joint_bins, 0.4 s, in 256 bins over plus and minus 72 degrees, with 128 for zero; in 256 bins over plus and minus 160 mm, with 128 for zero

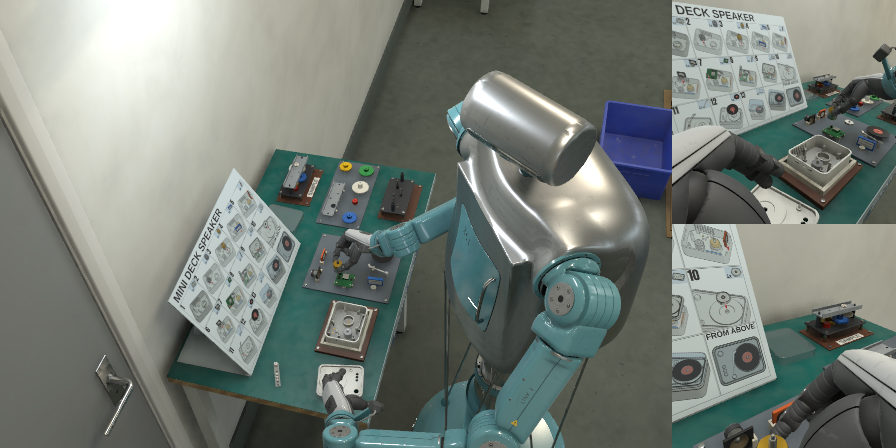R joints -24 12 -12 118 138 68 -56, 338 -315 874, 61 6 -79, 10 -99 0, 9, tips 15 29 124, 16 62 125, 7 45 63. L joints 35 22 -38 67 93 -80 -28, 390 78 927, -64 -38 -67, -51 86 0, 96, tips 15 12 123, 21 -106 124, 4 -106 125. Torso joints 427. Base. Camera 556 856 2367, -12 -65 -75, -97 25 -6

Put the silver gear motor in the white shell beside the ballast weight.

139 128 101 126 119 144 133 0 128 128 128 128 128 128 128 128 128 128 128 128 129 128 128 128 255 128 128 128 128 128 128 128 128 128 127 128 128 128
